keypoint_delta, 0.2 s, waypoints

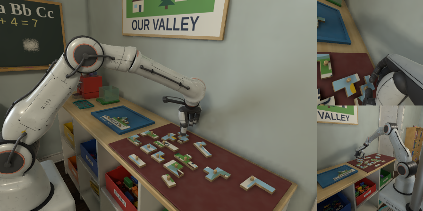R 143 440 859, 0 100 -1, 11 1 99, 7, tips 24 46 155, 25 88 157, 9 62 105, -14 57 94, -31 56 85. Base. Camera 479, 2 33 94, 100 -5 0

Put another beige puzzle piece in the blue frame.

R500507500500500495501500504t500500500i500500500m500500500r500500500l501500499 B500500500
